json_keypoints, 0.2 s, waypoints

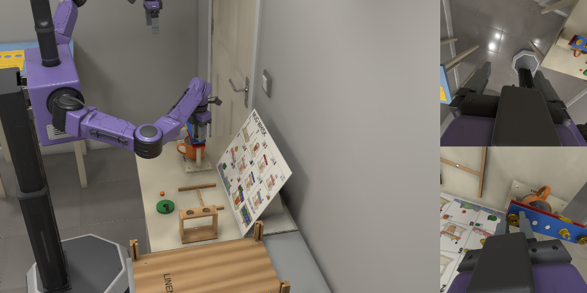R 542 -202 166, 0 0 -100, -40 92 0, 25. L 499 309 433, 0 0 -100, 0 -100 0, 94. Base. Camera 35 -1701 1227, 30 76 -57, 93 -35 3
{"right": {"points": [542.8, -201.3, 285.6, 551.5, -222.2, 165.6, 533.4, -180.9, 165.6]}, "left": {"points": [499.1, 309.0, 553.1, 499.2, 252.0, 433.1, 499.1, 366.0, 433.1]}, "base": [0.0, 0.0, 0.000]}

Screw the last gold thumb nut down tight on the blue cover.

{"right": {"points": [543.0, -201.4, 285.5, 540.4, -216.3, 165.5, 544.7, -186.6, 165.5]}, "left": {"points": [499.3, 309.1, 553.1, 499.3, 252.1, 433.1, 499.2, 366.1, 433.1]}}
